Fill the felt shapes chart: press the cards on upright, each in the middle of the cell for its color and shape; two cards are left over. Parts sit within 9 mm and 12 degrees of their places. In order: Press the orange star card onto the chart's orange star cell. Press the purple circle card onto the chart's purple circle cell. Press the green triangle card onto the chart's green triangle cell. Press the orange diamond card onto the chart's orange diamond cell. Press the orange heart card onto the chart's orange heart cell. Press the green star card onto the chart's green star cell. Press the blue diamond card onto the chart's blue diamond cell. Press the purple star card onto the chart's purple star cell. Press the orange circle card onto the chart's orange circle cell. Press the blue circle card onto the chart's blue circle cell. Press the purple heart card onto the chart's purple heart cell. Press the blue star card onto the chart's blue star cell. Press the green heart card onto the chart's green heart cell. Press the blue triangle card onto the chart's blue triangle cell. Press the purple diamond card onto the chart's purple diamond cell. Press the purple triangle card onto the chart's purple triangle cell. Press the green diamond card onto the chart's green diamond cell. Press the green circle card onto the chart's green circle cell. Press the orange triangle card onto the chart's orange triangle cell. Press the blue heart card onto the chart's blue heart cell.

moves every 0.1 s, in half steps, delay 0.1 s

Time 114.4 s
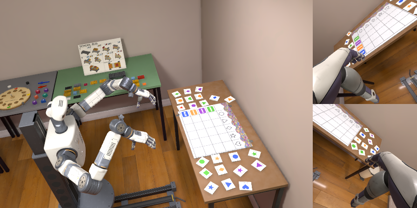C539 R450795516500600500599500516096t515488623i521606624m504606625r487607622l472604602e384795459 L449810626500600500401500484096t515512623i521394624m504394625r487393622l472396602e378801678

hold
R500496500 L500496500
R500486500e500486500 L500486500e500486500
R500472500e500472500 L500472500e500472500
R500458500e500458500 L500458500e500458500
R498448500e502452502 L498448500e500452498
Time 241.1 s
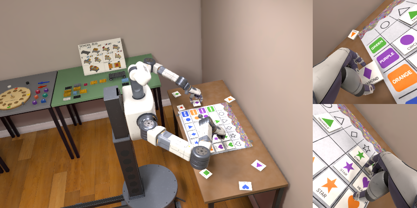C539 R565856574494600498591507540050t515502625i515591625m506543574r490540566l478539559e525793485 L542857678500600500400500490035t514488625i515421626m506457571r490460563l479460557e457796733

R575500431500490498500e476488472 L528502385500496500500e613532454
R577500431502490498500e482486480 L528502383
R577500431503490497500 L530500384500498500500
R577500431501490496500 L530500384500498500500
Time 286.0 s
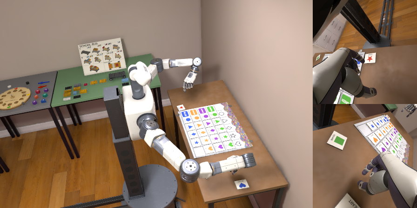C539 R574857510500600500457500590006t515532625i515563625m506544574r490540566l479539559e511801473 L529839704500600500570500572050t515498625i515409625m506457574r490460566l479461559e470795729

Rt500505500i501495500
Rt500505500i501495500
Rt500505500i501495500
Rt500505500i500495500
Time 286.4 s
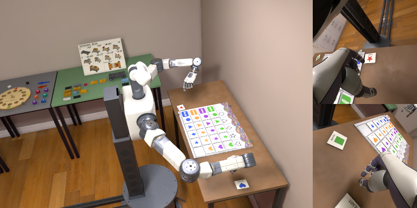C539 R574857510500600500457500590000t515538625i516557626m506544574r490540566l479539559e511801473 L529839704500600500570500572050t515498625i515409625m506457574r490460566l479461559e470795729

R505502495500504500500t500487500i499512500
R512506484500512500500t500473500i498528500
R524514468500520500500t500468500i499534499
R536520451500526500500t500475499i500524499
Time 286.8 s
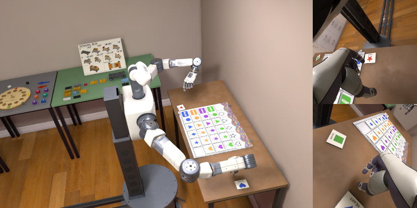C539 R576858508500600500461500592022t515522625i515574626m506544574r490540566l479539559e511801473 L529839704500600500570500572050t515498625i515409625m506457574r490460566l479461559e470795729

R544520442500528500500t500486499
R544514440500530500500
R538512451500526500500
R526516465500520500500
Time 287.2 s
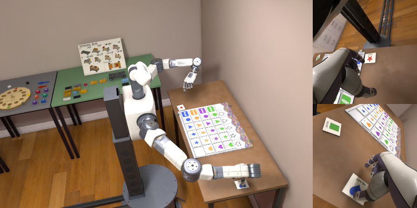C539 R584861498500600500480500598049t515503624i515591625m506544574r490540566l479539559e513803475 L529839704500600500570500572050t515498625i515409625m506457574r490460566l479461559e470795729

R515516479498512498500
R506510491498506498500
hold
hold
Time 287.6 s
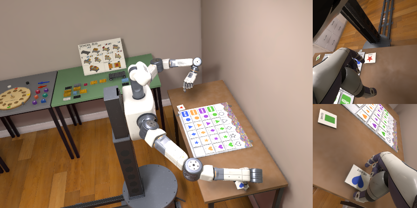C539 R587864494500600500487500599050t515502624i515591625m506544574r490540566l479539559e515804477 L529839704500600500570500572050t515498625i515409625m506457574r490460566l479461559e470795729

R500500500
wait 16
R498500500
hold
hold
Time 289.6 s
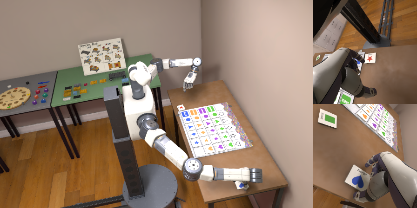C539 R586864494500600500487500599050t515502624i515591625m506544574r490540566l479539559e514804476 L529839704500600500570500572050t515498625i515409625m506457574r490460566l479461559e470795729

hold
R502512502t500506500i500494500
R502524502t500511500
R502522502t500505500i500494500
R502510498t500504500i500495500
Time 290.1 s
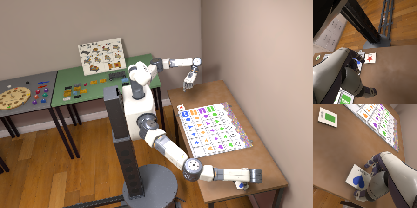C539 R586866494500600500487500599042t515508624i515586625m506544574r490540566l479539559e515805477 L529839704500600500570500572050t515498625i515409625m506457574r490460566l479461559e470795729

Ri500497500r500500499
Ri500497500m500500498r500500498l500500499
R500504500l500500498
Rt500502500i500497500m500500498r500500498
hold
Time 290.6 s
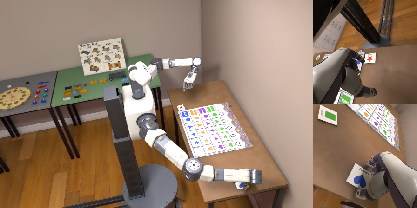C539 R587867494500600500487500599037t515511624i515583625m506544572r490540564l478539558e515805477 L529839704500600500570500572050t515498625i515409625m506457574r490460566l479461559e470795729

Rm500500499
R500502500t500502500i500497500
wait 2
R500500498t500502500i500497500
hold
R500496498
R500492500t500502500
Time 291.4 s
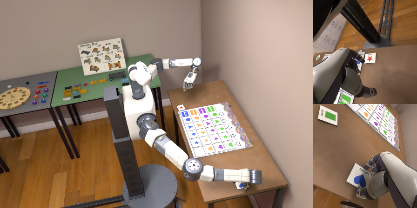C539 R587867494500600500487500599035t515513624i515582625m506544571r490540564l478539557e515805477 L529839704500600500570500572050t515498625i515409625m506457574r490460566l479461559e470795729

R502486500
R500482502t500503500
R494472509500490502500
R483466521500478502500i500497500
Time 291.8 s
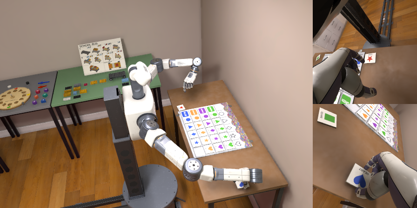C539 R587864494500600500487500599034t515513624i515581625m506544571r490540564l478539557e515804477 L529839704500600500570500572050t515498625i515409625m506457574r490460566l479461559e470795729

R471466537500466500500e498480491
R460472548500460500500
R451482561500458500500
R448492566502458500500
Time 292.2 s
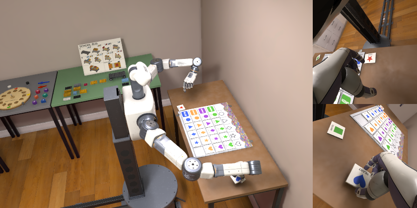C539 R581858502500600499465501594034t515513625i515581625m506544571r490540564l478539557e514801475 L529839704500600500570500572050t515498625i515409625m506457574r490460566l479461559e470796729

R446498568502458502500
R445500570502458502500
R445500572500456500500
R443500569500456500500
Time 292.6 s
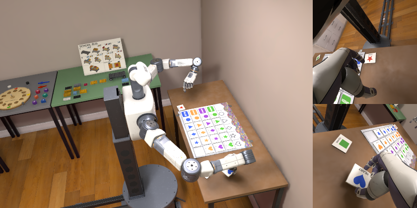C539 R570857515500600500440500580034t515513625i515581625m506544571r490540564l478539557e512801474 L529839704500600500570500572050t515498625i515409625m506457574r490460566l479461559e470796729

R443500569500458500500
R445500570502460502500e512502511
R445500570502458502500e517504516
R447500570500458500500e520504519
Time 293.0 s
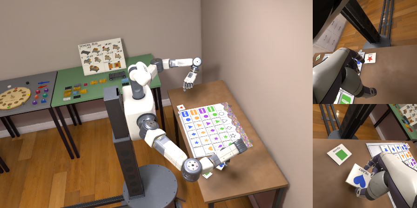C539 R559857529500600500420500559034t515513625i515581625m506544571r490540564l478539557e513803475 L529839704500600500570500572050t515498625i515409625m506457574r490460566l479461559e470796729

R445502570500458500500e523508524
R445500570500458500500
R445500570502458502500
R445500570500458502500
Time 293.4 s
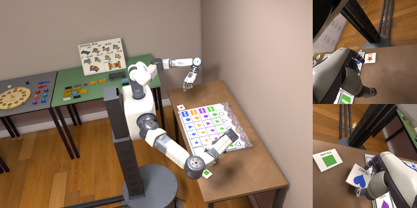C539 R548857542501600500406501534034t515513625i515581625m506544571r490540564l478539557e517804479 L529839704500600500570500572050t515498625i515409625m506457574r490460566l479461559e470795729

R445502570500458502500
R446504568500458500500
R451508561502458500500
R458512552502460500500e531510546
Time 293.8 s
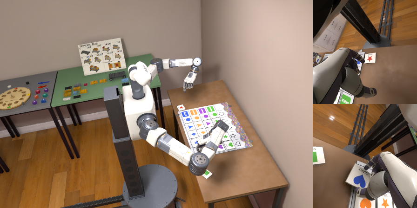C539 R538858556500600500400500506034t515513625i515581625m506544571r490540564l478539557e524807487 L529839704500600500570500572050t515498625i515409625m506457574r490460566l479461559e470795729

R469518538500468502500e524506538
R482522525500476500500e520496529
R491528512500486500500e513494517
R497530503e506496508
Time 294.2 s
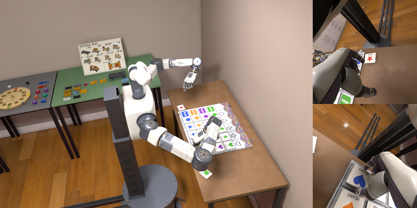C539 R532862563500600500401500485034t515513625i515581625m506544571r490540564l478539557e529808495 L529839704500600500570500572050t515498625i515409625m506457574r490460566l479461559e470795729

R500520500
hold
hold
Rt500501500i500498500
Ri500499500
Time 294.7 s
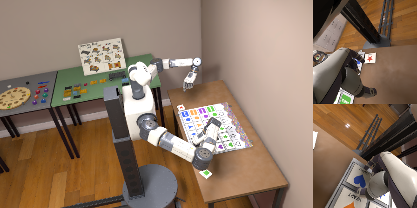C539 R532865563500600500401500484034t515513625i515581625m506544571r490540564l478539557e529808496 L529839704500600500570500572050t515498625i515409625m506457574r490460566l479461559e470796729

Rt500499500i500501500
Rt500497500i500503500
hold
hold
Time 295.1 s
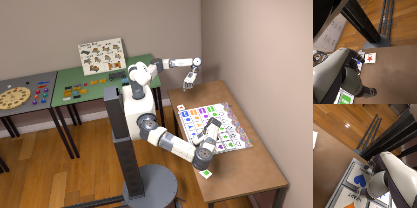C539 R532865563500600500401500484035t515513624i515583625m506544571r490540564l478539557e529808496 L529839704500600500570500572050t515498625i515409625m506457574r490460566l479461559e470796729

Rt500496500
hold
R502498500t500495500
R504488501500500498500
R512480501501500496500t500494500
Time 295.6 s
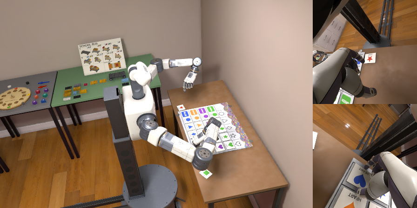C539 R532864563500600500401500484036t515513624i515584625m506544571r490540564l478539557e529808496 L529839704500600500570500572050t515498625i515409625m506457574r490460566l479461559e470796729

R530482503503500488500
R546490504502500482500t500499500m500500501r500500501l500500501
R542500505502500482500t500501500m500500502r500500502
R528506504503500488500t500502500m500500502l500500501
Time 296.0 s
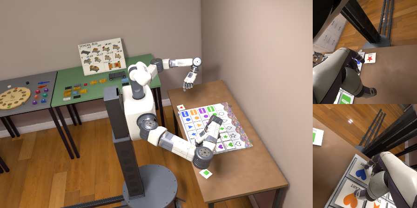C539 R539862563509600501402509484041t515508624i515584625m506544572r490540564l478539558e530806496 L529839704500600500570500572050t515498625i515409625m506457574r490460566l479461559e470796729

R514524501m500500502l501500501
R504534499
R500514500
R502492500
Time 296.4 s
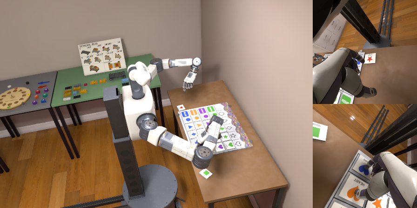C539 R541863564511599502402511484039t515509624i515583625m506544574r490540565l479539559e530806497 L528839704500600500570500572050t515498625i515409625m506457574r490460566l479461559e470795729

R504488501
hold
R498494500
hold
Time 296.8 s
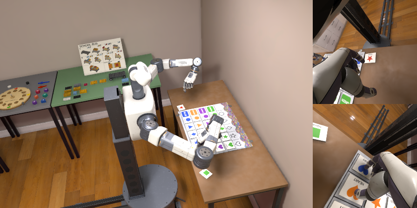C539 R542861564512599502402512484040t515509624i515584625m506544574r490540566l479539559e530806497 L529839704500600500570500571050t515498625i515409625m506457574r490460566l479461559e470796729

hold
hold
R504490491500510502500t500494500i500506500
R509478477500520502500t500493500i500507500r500500501
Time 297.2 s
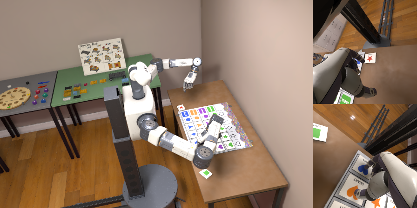C539 R542861564512599502402512485040t515509625i515584625m506544574r490540566l479539559e530806497 L529839704500600500570500572050t515498625i515409625m506457574r490460566l479461559e470796729

R517474461499530504500
R522476448499534506500e475478455
R527470434501538506500
R531462427501538506500
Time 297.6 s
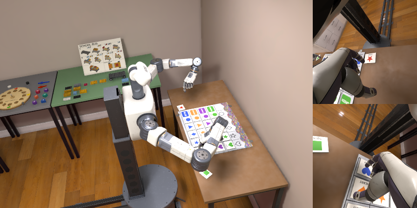C539 R545856556509600499401509504050t515503625i515591625m506544574r490540566l479539559e527803491 L529839704500600500570500572050t515498625i515409625m506457574r490460566l479461559e470796729

R534458424501538506500
R534456424501538506500
R534456424501538506500
R531458425503538505500
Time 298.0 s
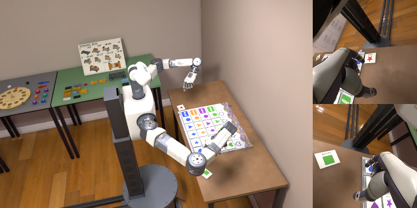C539 R551848541505600499405505530050t515502625i515591625m506544574r490540566l479539559e520799481 L529839704500600500570500572050t515498625i515409625m506457574r490460566l479461559e470796729

R528462432503536505500
R523468442501534504500
R519476459501528504500e480484481
R512486474502522502500
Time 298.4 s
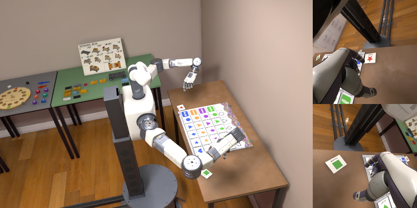C539 R556841528501600499415501552050t515502625i515591625m506544574r490540566l479539559e514796474 L529839704500600500570500572050t515498625i515409625m506457574r490460566l479461559e470796729

R507494487502512502500
hold
hold
R500500502
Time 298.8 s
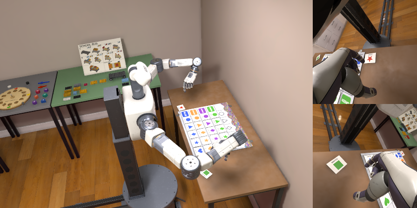C539 R557839526499600501419499558050t515502625i515591625m506544574r490540566l479539559e512794473 L529839704500600500570500572050t515498625i515409625m506457574r490460566l479461559e470796729

hold
hold
hold
hold
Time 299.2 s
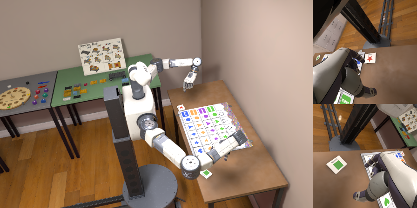C539 R557839526500600500419499558050t515502625i515591625m506544574r490540566l479539559e512794473 L529839704500600500570500572050t515498625i515409625m506457574r490460566l479461559e470796729

hold
hold
hold
hold
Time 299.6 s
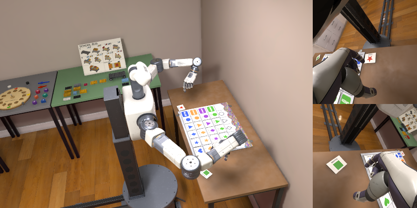C539 R557839526500600500419499558050t515502625i515591625m506544574r490540566l479539559e512794473 L529839704500600500570500572050t515498625i515409625m506457574r490460566l479461559e470796729

hold
hold
hold
hold
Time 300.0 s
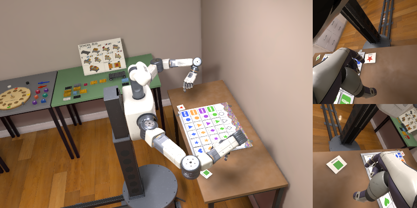C539 R557839526500600500419499558050t515502625i515591625m506544574r490540566l479539559e512794473 L529839704500600500570500572050t515498625i515409625m506457574r490460566l479461559e470796729

done
